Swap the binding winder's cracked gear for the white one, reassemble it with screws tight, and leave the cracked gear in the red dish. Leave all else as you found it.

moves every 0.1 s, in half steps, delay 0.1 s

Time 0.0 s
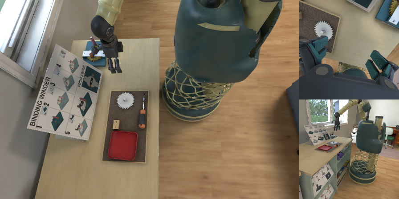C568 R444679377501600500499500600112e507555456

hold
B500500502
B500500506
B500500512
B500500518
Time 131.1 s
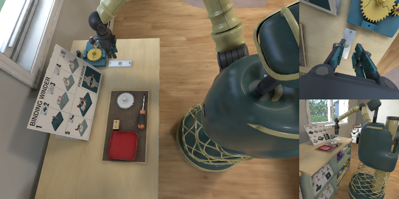C568 R426701408500600500505500600030e525583445

R390500537e428542487
R390500537e428546484
R401504531e436544483
R418508524e446538482
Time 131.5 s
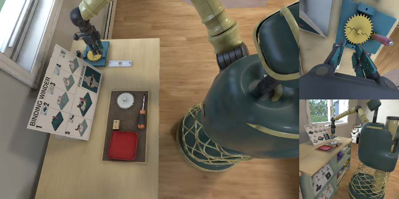C568 R403701416501600499505501600030e509593442

R446512515e461528487
R468514510e478518493
R486508505e490508498
Re497502500
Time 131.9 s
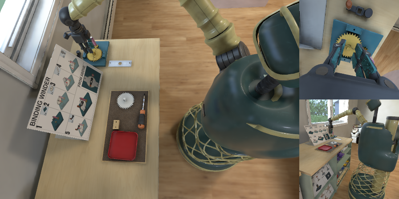C568 R390703420501600499505500600030e500600440

R500498497
hold
hold
R501500501
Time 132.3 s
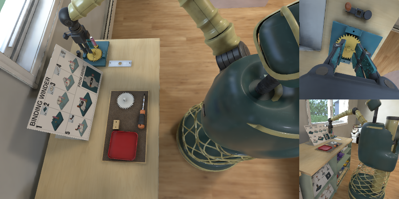C568 R389704420500600500505500600030e499600439

hold
R501498501
hold
hold
hold
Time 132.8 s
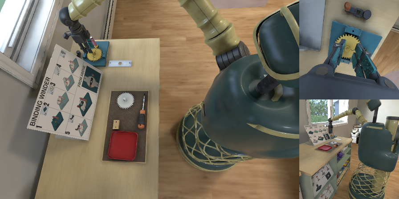C568 R390704421500600500505500600030e500600440

R500506497
R499514496
R500524497
R501528499
R501524499
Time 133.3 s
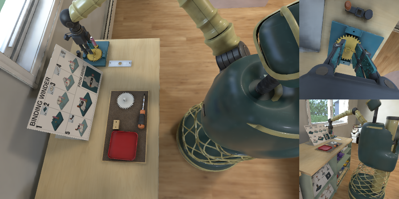C568 R389707420500600500505500600030e499601439

R499516499
R499508499
hold
hold
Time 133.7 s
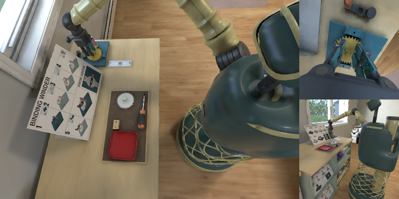C568 R389711420500600500505500600030e497602439

R501498499501500501470
hold
hold
hold
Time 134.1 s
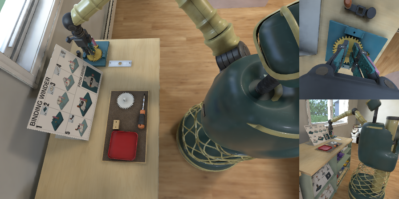C568 R389711420500600500505500600011e498602439

hold
hold
R500482497
R503464497
R509446495e520482504
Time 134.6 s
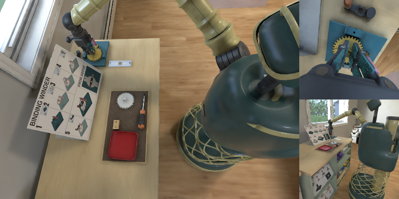C568 R389710420500600500505500600011e498601439

R522442491e529476508
R550458484500498500500e543466512
R579482471500494497500e556460516
R608494458500492497500e569454518
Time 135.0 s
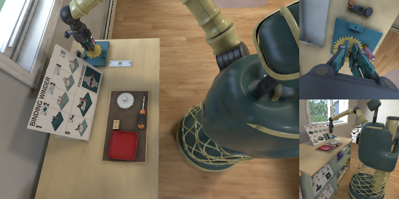C568 R395699418499600500504500600011e505595441

R627498446500492500500e580450519
R633498437500490500500e579452514
R627498431500486497500e569458507
R616500425499484496500e557466499
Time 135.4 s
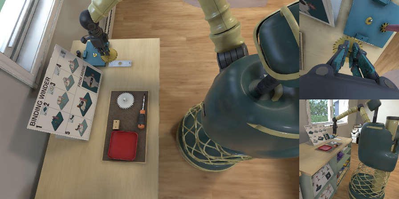C568 R421699407498600501497499600011e522584444

R606500421499484496500e546470493
R595500417499482499500e534474487
R586500413499478499500e523476481
R574500407500476497500e509480475
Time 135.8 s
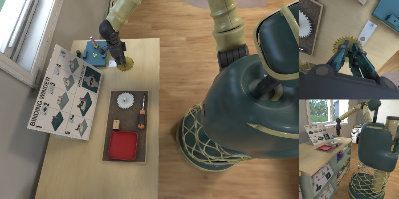C568 R445699390499600501485499599011e533577442

R563498403500474497500e497482470
R554500399499474499500e486484464
R545500396499474499500e476484457
R534500392499474499500e467488449
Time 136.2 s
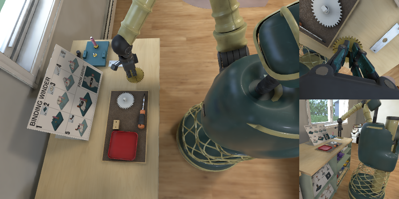C568 R458699372500600501468499595011e533572435

R523500386499474499500e459490440
R513500382497476500500e450494431
R502500378497476500500e445498426
R492500374497478500500e440502420
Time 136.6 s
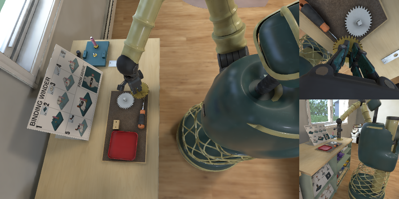C568 R465699345500600501449499586011e525568420

R482500372497480500500e438508413
R471500369499482499500e436514407
R462500364497484500500e433522401
R452500359497488500500e435528397
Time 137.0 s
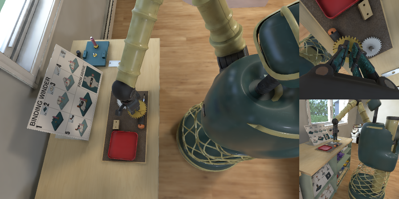C568 R462699318500600501436499577011e512569400

R443500359499490501500e436534396
R443502373499490501500
R448508393499492501500
R461520425
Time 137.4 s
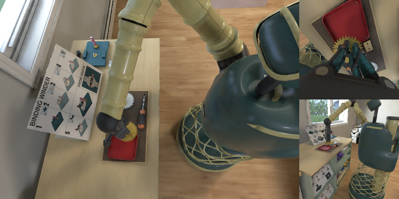C568 R451699289500600502430499571011e498576378

R474532454499498501500
R487532480
R496524493
R500512497
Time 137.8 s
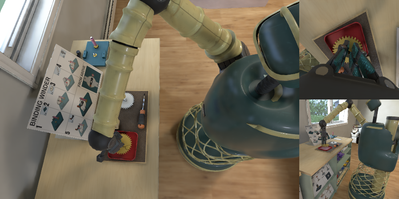C568 R445704278500600501429499570011e492582367

hold
hold
R499500501
Re494504511
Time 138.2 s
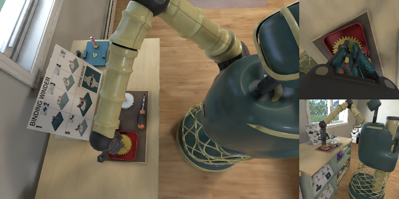C568 R445706277500600501428499570011e492582366

hold
R503502500499500499500
R503508500
R503518500
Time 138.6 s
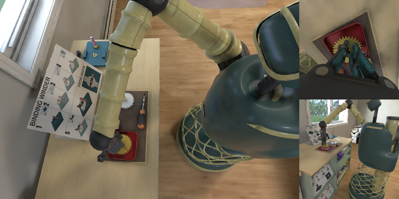C568 R445707277500600500428500570011e491583367

R501530499
R500532500
R500524500
R500512500
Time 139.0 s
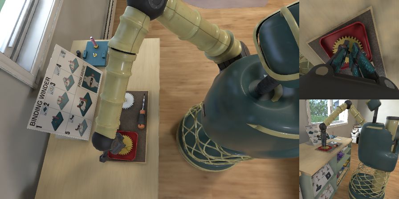C568 R445713277500600500428500570011e489585365

hold
hold
hold
R501502499500498500519
hold
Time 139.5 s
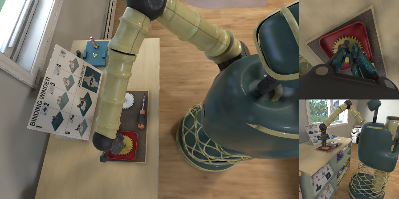C568 R445714277500600500428500570011e489585365

R500502500
hold
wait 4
R499500499
hold
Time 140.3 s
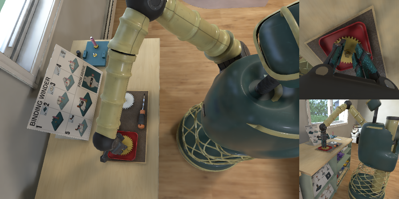C568 R445714277500600500428500569030e489585365

hold
hold
R500482500e502496511
R500464500500502500510e509490519
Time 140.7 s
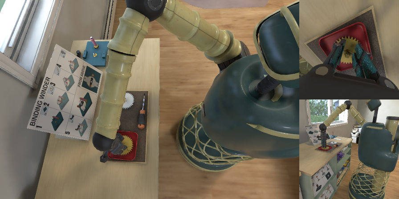C568 R445714277501600500428500569030e489586365

R501444504
R501436510500502500500
R497452530500508500500
R494478555500514500500
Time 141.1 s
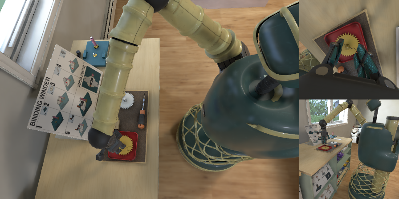C568 R445701279500600500429500571040e493582369

R489494586500522500500e517484563
R489498609499528499500
R487498624499536499500
R485498628500540500500
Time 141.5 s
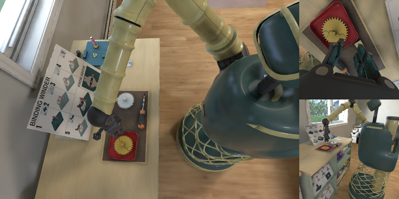C568 R443700296500600499441501581040e497577383

R486500630503540500500e538482571
R486502627503538500500e535488571
R488508614501532499500
R491514593501524499500
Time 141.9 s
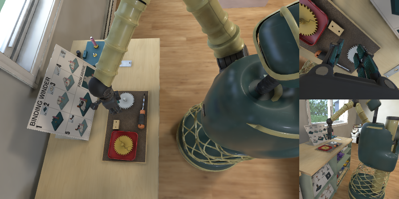C568 R439700328500600499470501595040e506574399

R492520565503516500500
R494520538501510501500
R498512515
hold
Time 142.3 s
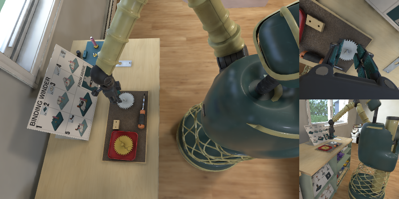C568 R438704340500600499481501598040e508574406

R500500500
hold
R500500500501502499500
R503500500501510499500
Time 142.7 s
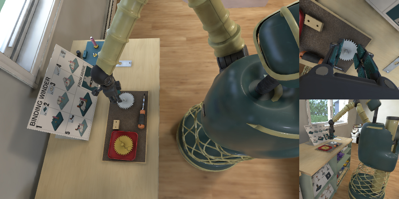C568 R438705341500600499481501598040e509573406

R507500502500520500500
R515498505500540500500e518480478
R519500509500554500500e524474467
R518510508500554500500e520476460
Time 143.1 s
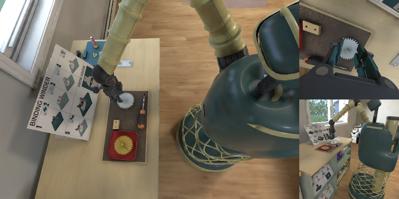C568 R440705342500600500504500600040e511571403

R517522506501546499500e507486461
R508534506501530499500
R504540504500514500500
R501532501
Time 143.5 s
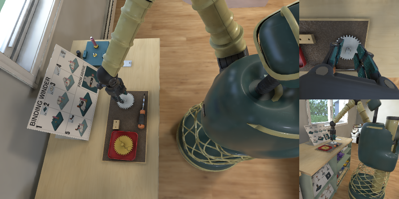C568 R443709343501600500532500595040e512568395

R501520499
R501510499
R500502500500500500460
R499498499
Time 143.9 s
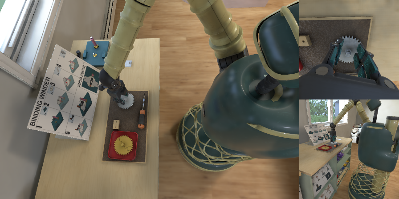C568 R443715343501600500534500594040e510569392

hold
hold
R500500500
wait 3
R500484500
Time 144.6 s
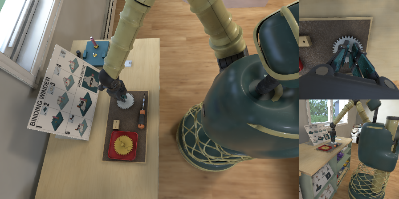C568 R443714343501600500534500594011e510569392

R501464501
R503440503e534482523
R501428507e541482530
R502444526500498500500e535488538
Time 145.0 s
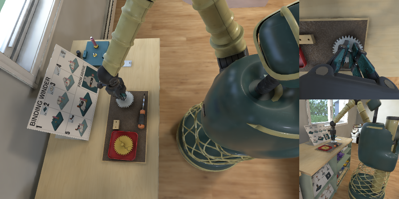C568 R443707343500600500534500594011e514566395

R504470551501496499500e528494548
R501488584501494499500e524504565
R496496607500494500500
R488500620500494500500
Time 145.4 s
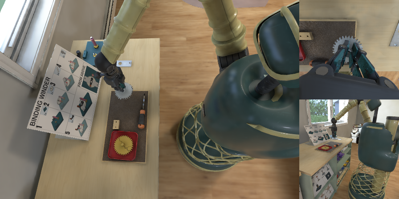C568 R443699354501600500531500595011e522565406

R477500622501492499500e517524583
R464500617503488500500e507532581
R454500613503486500500
R441500604501486501500
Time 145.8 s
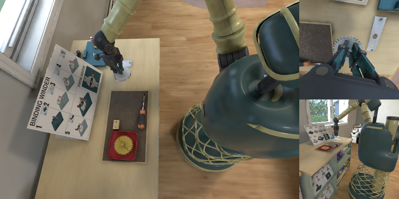C568 R440699378501600500526500597011e526571426

R430500595501486501500
R417500587503486500500e466546540
R406500578503488500500e452552531
R392500569501490501500
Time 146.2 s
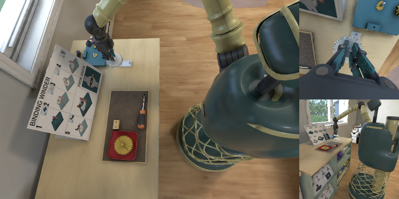C568 R424699402501600500514500599011e521580437

R384500560501492501500
R391508547501492501500
R404518534e432554492
R430522521501496504500
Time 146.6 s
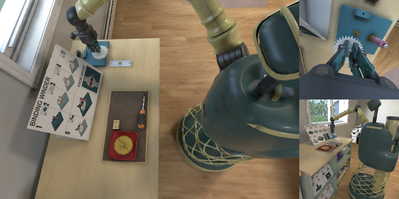C568 R403699415502600500508500600011e507592439

R456520508
R477510499501498501500
hold
hold
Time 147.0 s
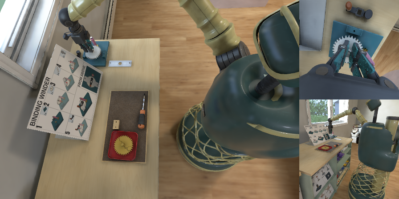C568 R389704420501600500505500600011e499599437

hold
R501502501499500501500
R501506504
R501512504
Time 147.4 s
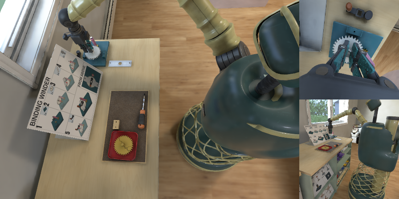C568 R389704420500600500505500600011e499599438

R501520501
R501524499
R501522499
R501516499
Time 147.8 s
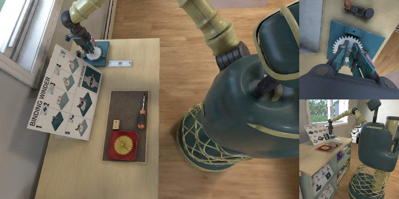C568 R390708420500600500505500600011e498600438

R501508499
R501504499
hold
R500502497500502500500
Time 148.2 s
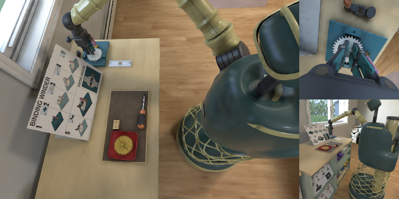C568 R390711420500600500505500600011e497601438

hold
hold
R500502497500500500519
hold
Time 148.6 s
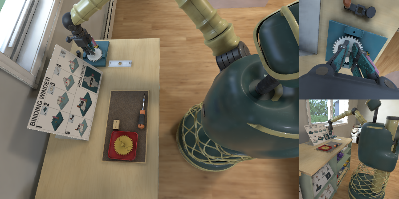C568 R390711420500600500506500600011e497601438

hold
R500498500
hold
R501498501
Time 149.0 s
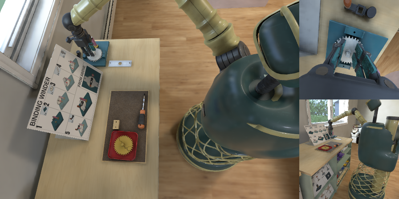C568 R389711420500600500506500600030e497601438

hold
hold
hold
R500484497
